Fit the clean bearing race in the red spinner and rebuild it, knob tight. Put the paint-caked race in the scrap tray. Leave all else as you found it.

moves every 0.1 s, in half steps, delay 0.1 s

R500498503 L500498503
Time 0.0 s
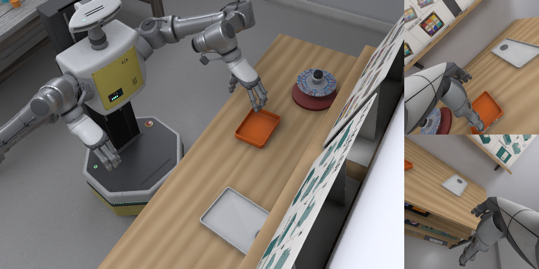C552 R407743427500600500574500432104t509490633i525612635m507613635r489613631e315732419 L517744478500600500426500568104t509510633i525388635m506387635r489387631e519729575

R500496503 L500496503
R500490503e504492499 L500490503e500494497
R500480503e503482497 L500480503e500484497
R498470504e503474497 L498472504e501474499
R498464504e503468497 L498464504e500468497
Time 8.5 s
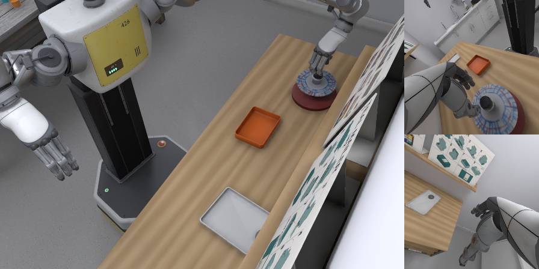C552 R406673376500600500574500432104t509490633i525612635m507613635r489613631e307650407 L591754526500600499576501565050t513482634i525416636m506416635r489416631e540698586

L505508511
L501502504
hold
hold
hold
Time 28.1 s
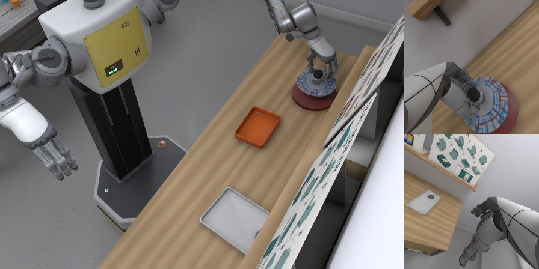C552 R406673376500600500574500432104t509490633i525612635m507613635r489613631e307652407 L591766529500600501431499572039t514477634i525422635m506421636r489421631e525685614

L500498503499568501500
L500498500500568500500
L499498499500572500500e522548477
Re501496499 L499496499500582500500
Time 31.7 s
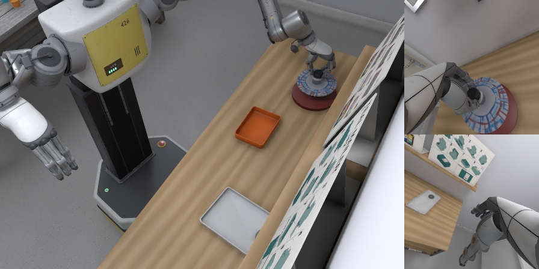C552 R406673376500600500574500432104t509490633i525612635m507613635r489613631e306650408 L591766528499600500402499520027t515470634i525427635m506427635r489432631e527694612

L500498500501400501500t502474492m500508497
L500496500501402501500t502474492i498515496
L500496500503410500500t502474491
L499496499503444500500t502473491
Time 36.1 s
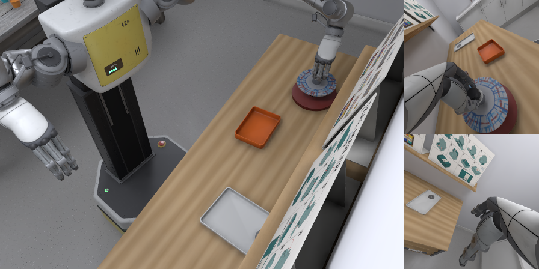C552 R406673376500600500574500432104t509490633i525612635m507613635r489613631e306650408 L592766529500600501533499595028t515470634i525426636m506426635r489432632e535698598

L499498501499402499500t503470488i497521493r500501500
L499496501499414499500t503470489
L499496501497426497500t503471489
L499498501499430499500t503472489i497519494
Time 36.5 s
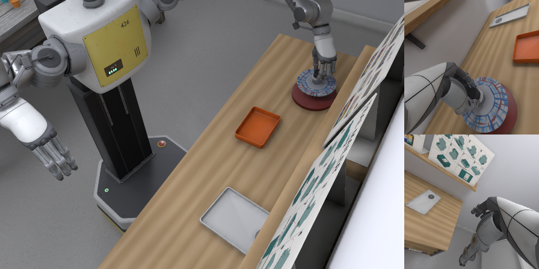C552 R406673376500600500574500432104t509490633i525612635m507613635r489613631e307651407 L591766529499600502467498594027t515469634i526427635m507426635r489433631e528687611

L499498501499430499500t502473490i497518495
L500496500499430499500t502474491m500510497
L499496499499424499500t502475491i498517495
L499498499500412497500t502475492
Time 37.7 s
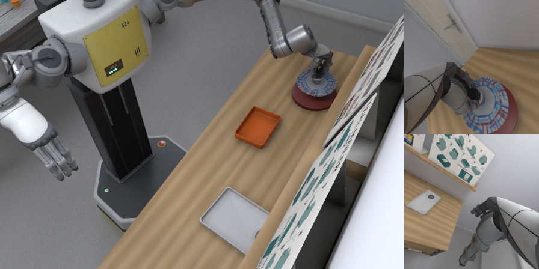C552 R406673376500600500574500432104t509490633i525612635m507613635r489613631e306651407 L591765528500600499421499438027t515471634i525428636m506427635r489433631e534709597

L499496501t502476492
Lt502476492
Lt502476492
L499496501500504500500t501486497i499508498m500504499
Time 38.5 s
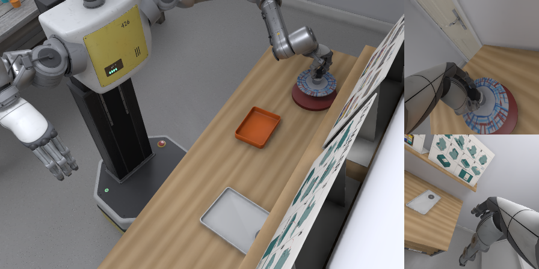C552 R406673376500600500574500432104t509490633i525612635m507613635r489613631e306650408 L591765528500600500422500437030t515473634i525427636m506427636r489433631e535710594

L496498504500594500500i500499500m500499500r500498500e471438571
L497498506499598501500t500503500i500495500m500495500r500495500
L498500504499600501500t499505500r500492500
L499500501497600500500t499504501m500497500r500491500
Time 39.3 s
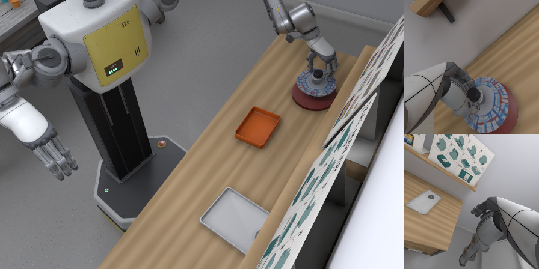C552 R406673376500600500574500432104t509490633i525612635m507613635r489613631e307651407 L591765529500600502426499567039t514477634i525422636m507422636r489421632e525687615

L503496503499568501500
L500498503499568501500
L499496499500568500500
L499496499500576500500
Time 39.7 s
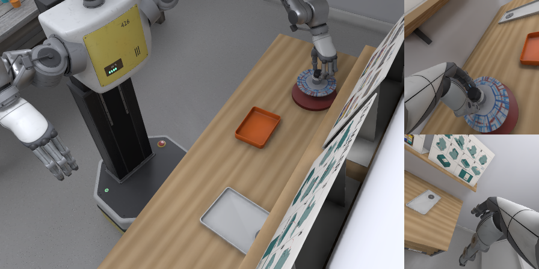C552 R406673376500600500574500432104t509490633i525612635m507613635r489613631e306650408 L592766529501600501468499595039t514477634i525422636m507422636r489421632e527683612

L499496499500588503500
L497498500500596503500
L499498499500600503500
L499498499501602501500
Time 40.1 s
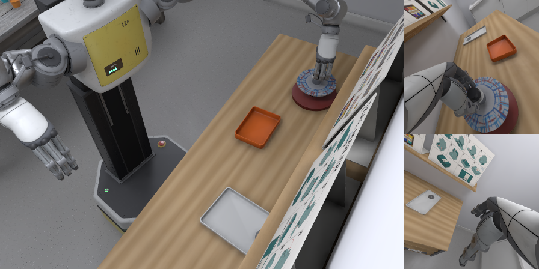C552 R406673376500600500574500432104t509490633i525612635m507613635r489613631e306650408 L592765529501600500522500598039t514477634i525422636m507422636r489421632e533693603

L497498500501604501500
L497498500503578500500
L496498498503538500500
hold
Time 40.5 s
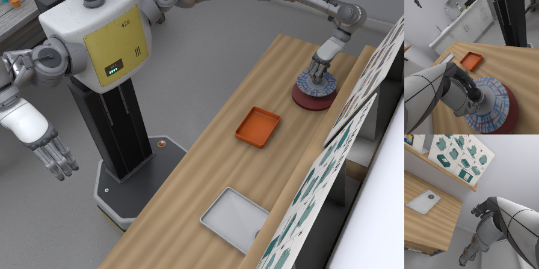C552 R406673376500600500574500432104t509490633i525612635m507613635r489613631e306650408 L592765528501600499580500559039t514477634i525421636m507422636r489421632e540702584

hold
hold
hold
L499498501501498501500t500498500i500503500m500503500r500503500
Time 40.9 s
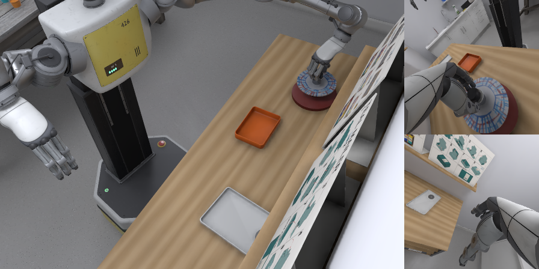C552 R406673376500600500574500432104t509490633i525612635m507613635r489613631e306650408 L592765528501600499581500558039t514477634i525421636m507422636r489421632e541703583

L499498501501494501500t501495500i500506500m500505500r500505500
L497498503500484500500i500506500m500505500r500505500
L497498503499472499500t501496500i500501500m500506500r500505500
L498498504500450500500t501496500m500500499r500505500
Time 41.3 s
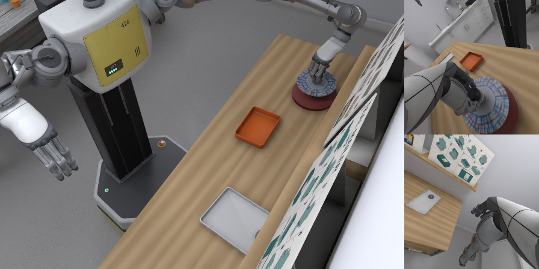C552 R406673376500600500574500432104t509490633i525612635m507613635r489613631e306650408 L592765528500600500578500562032t515473634i525425636m507425636r489425632e541703584

L500498503500426500500t500499500i499504499m500502499r500506500e474476571
L498498504499410499500t501487497i499512498m499506498
L496498504499404499500t502475492i498519495m499510497
L496498504499402499500t503466486i497523492m499511496e463440574
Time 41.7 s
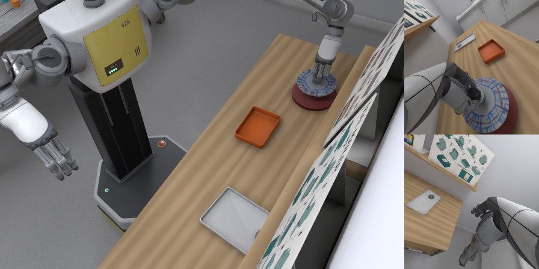C552 R406673376500600500574500432104t509490633i525612635m507613635r489613631e306650408 L592765529500600501532499595027t515470634i525426636m506427635r489432632e535698598

Re505510490 L497498503499402499500t503469487
L497498503499412499500t503469488i497522493m500510497r500502500
L497496500499424499500t502471489
L497496500499432499500t502473490i498522493
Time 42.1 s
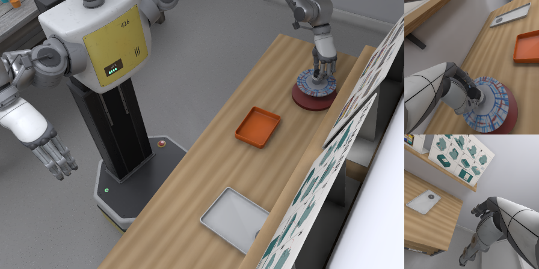C552 R406673376500600500574500432104t509490633i525612635m507613635r489613631e306651407 L592765529500600502473498596025t515468633i525426636m506428635r489433632e528686610

L497498500499432499500t502474491i498520494m500508497
L496496498499430499500t501476492i498517495m500507498
L496496498499426499500t501479493i497515496m500506498
L496498498499416499500t501480494
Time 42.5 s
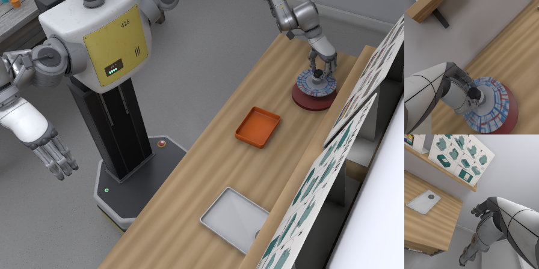C552 R406673376500600500574500432104t509490633i525612635m507613635r489613631e307651407 L592765529499600501425499566025t515469634i526427636m506429635r489434631e525684614

L497498497499406499500t500481494i498515496m500506498
L499498496500402500500t500482494
L499498496500400500500t500481494i498514496m500505498
L500496497501400499500t500481494
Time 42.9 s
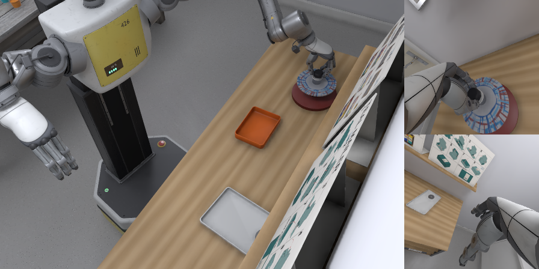C552 R406673376500600500574500432104t509490633i525612635m507613635r489613631e307651407 L591765529499600499400499505026t515470634i526428636m506429635r489434631e528693611

L499496496503402500500t501478494
L500496497501404501500t501477493i498514496
L500496497501418501500t501476493
L500496497503454500500t501476493
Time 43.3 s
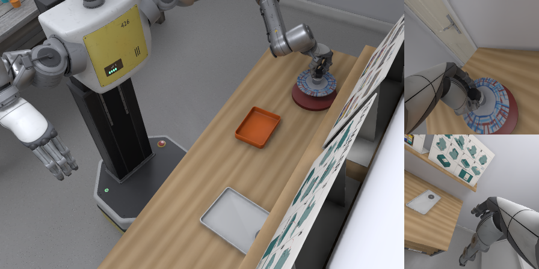C552 R406673376500600500574500432104t509490633i525612635m507613635r489613631e307651407 L591765528500600499420499439026t515471634i525428636m506429635r489434631e534707597

Lt500476493
L499496499501498501500t500477493
Lt500477493
Lt500478493
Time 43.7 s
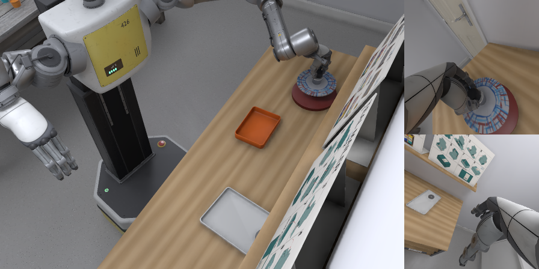C552 R406673376500600500574500432104t509490633i525612635m507613635r489613631e306651407 L591765528500600500429500430026t515470634i525428636m506429635r489434631e536710592

L499498501500500500500t500478493
Lt500478493
Lt499478493
Lt499478493
L500498500500502500500t499484496i499510497m500503499
L500498500501508501500t500495499i500503499m500501500
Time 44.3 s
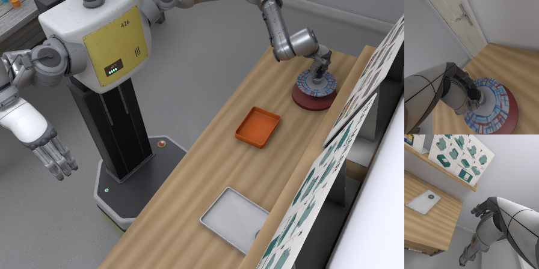C552 R406673376500600500574500432104t509490633i525612635m507613635r489613631e306651407 L591765528501600500429500430026t515470634i525428636m506429635r489434631e536710592

L500496500500522503500t500501500i500499500m500499500
L500498500500550503500r500499500
L499498501500574500500i500499500m500499500r500498500
L497498503500590500500t500500499i500499500m500499500
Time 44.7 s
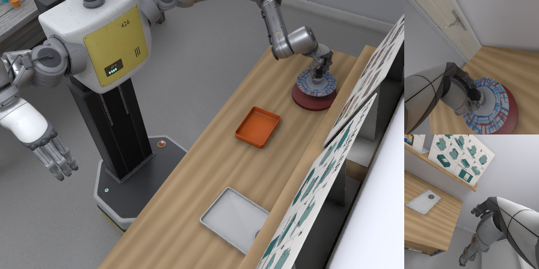C552 R406673376500600500574500432104t509490633i525612635m507613635r489613631e306651407 L591765528500600500418500443030t515473634i525426636m506428635r489434631e535708596

L497498503499598501500t500502500i500497500m500496500r500496500e468436568
L497498503499600501500t499505500i500495500m500493500r500492500
L497498503499600501500t499505500r500490500
L498498504499600501500t500503500i500498500m501498500r500492500
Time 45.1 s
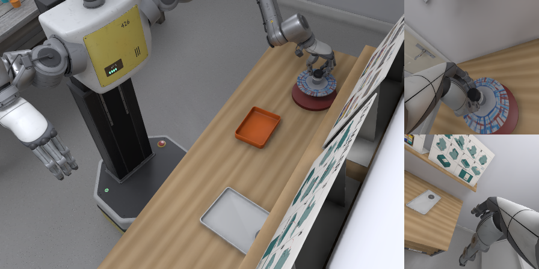C552 R406673376500600500574500432104t509490633i525612635m507613635r489613631e306651407 L591765528500600501400500508035t514475634i525423636m506424635r489430631e529696610

L500498506497596500500t500501500
L500496503497584500500t500499500i500501499e497454500
L501496504497574500500
L503496503499568501500
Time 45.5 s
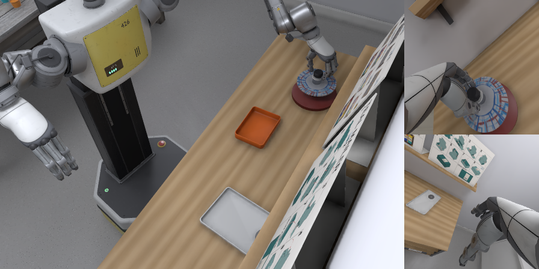C552 R406673376500600500574500432104t509490633i525612635m507613635r489613631e307651407 L591766529500600501428499570040t514478634i525421636m507421635r489422632e525685614

L501498501499566501500
L500496500499568501500
L500496500500574500500
L497496500500584500500
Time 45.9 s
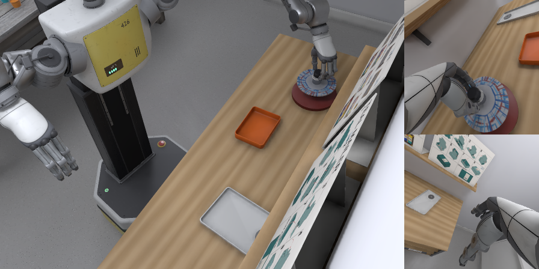C552 R406673376500600500574500432104t509490633i525612635m507613635r489613631e307651407 L592765529500600501464499593039t514477634i525422635m507422635r489422632e528684611

L496498498500594503500
L497498500500600503500
L499498499501602501500
L499498499501602501500
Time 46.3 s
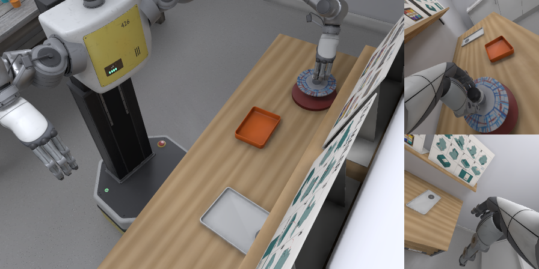C552 R406673376500600500574500432104t509490633i525612635m507613635r489613631e306651407 L592765529501600499535500594039t514477634i525422635m507422635r489422632e534695600

L496498498503588503500
L496496501504550502500
L496496501
L497498503503502500500
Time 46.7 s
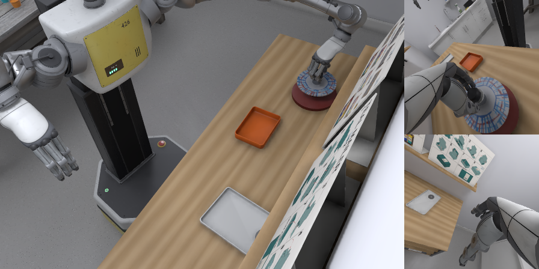C552 R406673376500600500574500432104t509490633i525612635m507613635r489613631e306651408 L592765528501600499581500559039t514477634i525422635m507422635r489422632e541702584

hold
hold
L497498500501498501500t500498500i500502500m500503500r500503500
L497498500500494500500t501494500i500505500m500505500r500505500
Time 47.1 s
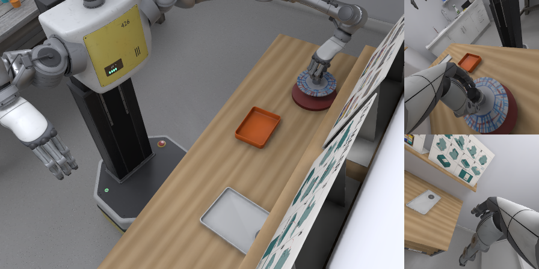C552 R406673376500600500574500432104t509490633i525612635m507613635r489613631e306651408 L592765529501600500581500558039t514477634i525422635m507422635r489422632e541702583

L497498503500486500500t501491500i500508500m500505500r500505500
L497498503500474500500t501496500i500504500m500505500r500505500
L497498503500450500500t500501500i499500500m500501500r500505500e483486549
L498498504499426499500t501488497i499506499m500504499
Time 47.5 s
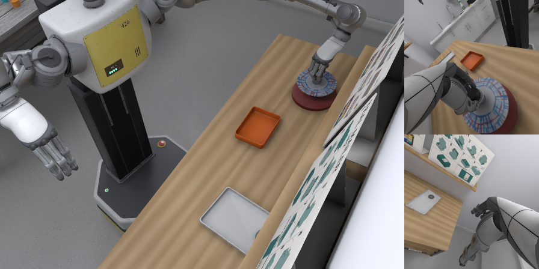C552 R406673376500600500574500432104t509490633i525612635m507613635r489613631e306651408 L592765528500600500575500567030t515472634i525426636m507426636r489427632e540702586

L497498506499410499500t503474492i498514496m499507497
L498498504499404499500t504465486i498520493m499511495e462448582
L497498503499402499500t503467487i498520493m499512495
L499498501499402499500t503467487i498521493m500513496r500502500
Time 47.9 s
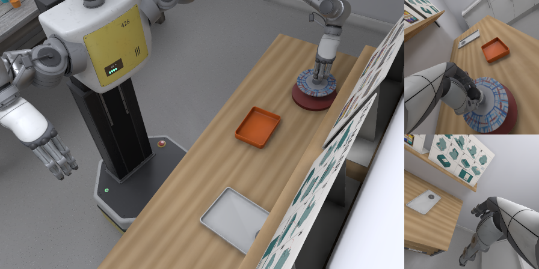C552 R406673377500600500574500432104t509490633i525612635m507613635r489613631e306651408 L592765529500600501524499597027t515470633i525426635m506426635r489431631e533694602

L499498501499412499500t503468487i498522493
L499496501499424499500t503468487
L499498501499432499500t503469488i497520494
L497498500499432499500t502470489m499512496
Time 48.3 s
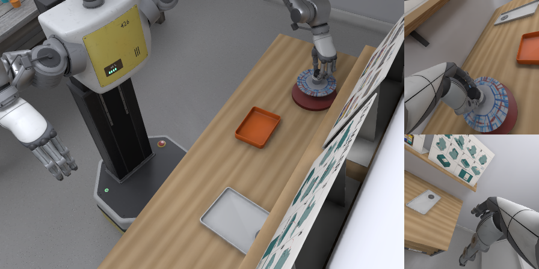C552 R406673376500600500574500432104t509490633i525612635m507613635r489613631e307651407 L592765529500600502467498594027t515469634i526426635m507426636r489432631e527683611

L497498500499430499500t502471489i497518494m499511496
L499498499499426499500t502473490i497517495e498534507
L499498499499414499500t502474491m500510496
L500498500499404499500t502474491
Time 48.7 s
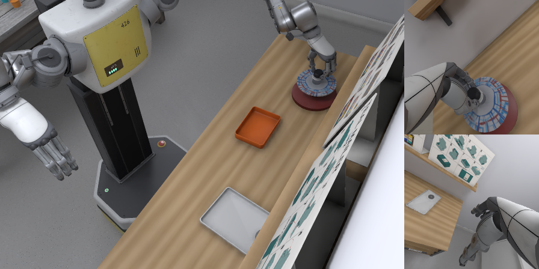C552 R406673376500600500574500432104t509490633i525612635m507613635r489613631e306651407 L591765529499600501421499561027t515470634i525427635m506427636r489433631e525685614

L501498499499402499500t502474491
L501498499501402499500t502474491m500510497
L501496499501402499500t502474491i499516495e536564436
L501496499501402499500t502473491m500509497
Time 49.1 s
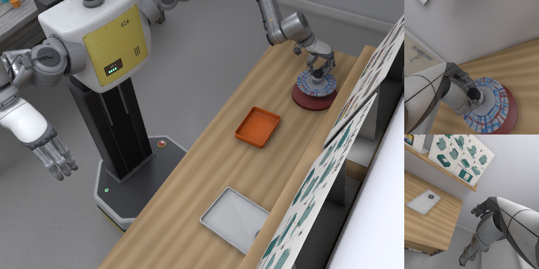C552 R406673376500600500574500432104t509490633i525612635m507613635r489613631e306650407 L591765528499600500400499496027t515470634i525427635m506427635r489433631e529697608

L501496501501402501500t502473491
L500496500501418501500t502473491i498514496
L500496500503454500500t502473491
Lt502474491
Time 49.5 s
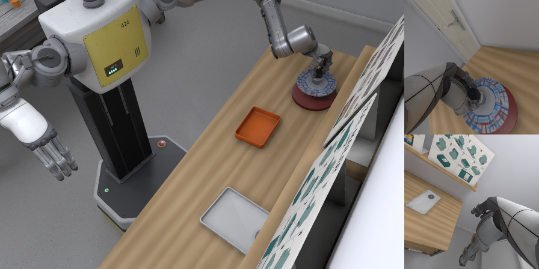C552 R406673376500600500574500432104t509490633i525612635m507613635r489613631e306651407 L591765528500600499421499439027t515471634i526428635m507427635r489433631e536709594

Lt501474491
L500496503501500501500t501474492
Lt501475492
L501498501501502501500t501484496i499508498m500505498
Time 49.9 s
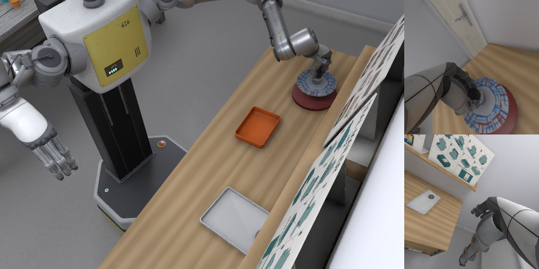C552 R406673376500600500574500432104t509490633i525612635m507613635r489613631e306651408 L591765528500600500429500430027t515471634i525428635m507427635r489433631e536710592

L499498501500510500500t500497500i500501500m500501500
L499496501500526500500t500501500i500499500m500499500r500499500e495480521
L500498503500554500500
L500498503500578500500i500499500m500499500r500498500
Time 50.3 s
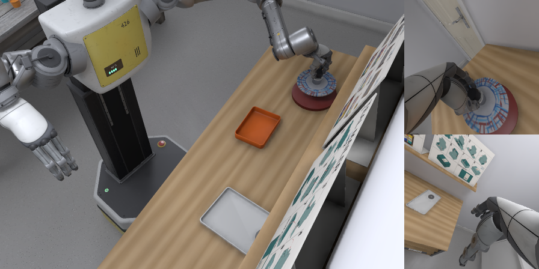C552 R406673376500600500574500432104t509490633i525612635m507613635r489613631e306651407 L591765528500600500425500433029t515472634i526427635m507427636r489433631e536708594

L497500506499592501500t500500499m500499500r500498500
L496498504499598501500t500503499i500496500m500496500r500495500
L497498503499600501500t499505500i500495500m500495500r500492500e469434557
L499498501499600501500t499504501i499496500m500497500r500491500
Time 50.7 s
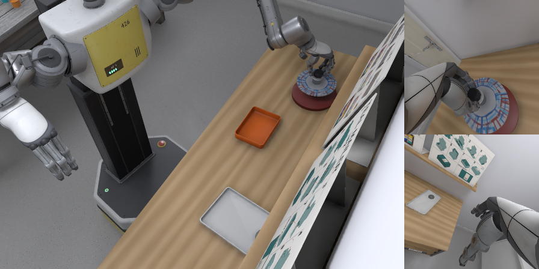C552 R406673376500600500574500432104t509490633i525612635m507613635r489613631e306651407 L591765528500600501401500484032t515473634i526425636m507425636r489431631e530698608

L500498503497600500500t500501501i499498500
L500498503497594500500i499501500
L500494503497584500500i500501500e496454501
L501496504497574500500
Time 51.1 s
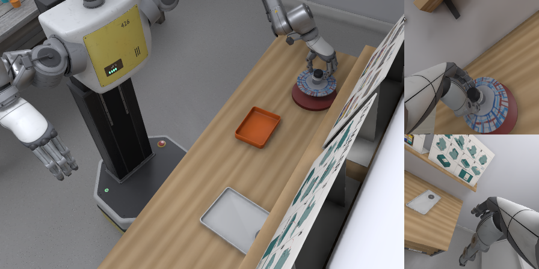C552 R406673376500600500574500432104t509490633i525612635m507613635r489613631e306651407 L591765529500600502416499554040t514477634i525421635m507421636r489421632e525686614

L504496504497568500500
L501498501500566500500
L499496499500568500500e520534478
L499496499499576501500
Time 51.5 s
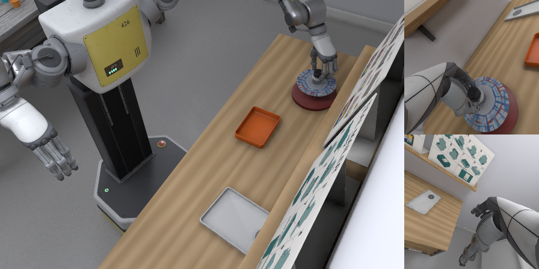C552 R406673376500600500574500432104t509490633i525612635m507613635r489613631e307651407 L592765529500600501455499589039t514477634i525422635m507422636r489421632e527682612

L499498501500588503500
L499496499500596503500
L499498499500598503500
L499498499501600501500
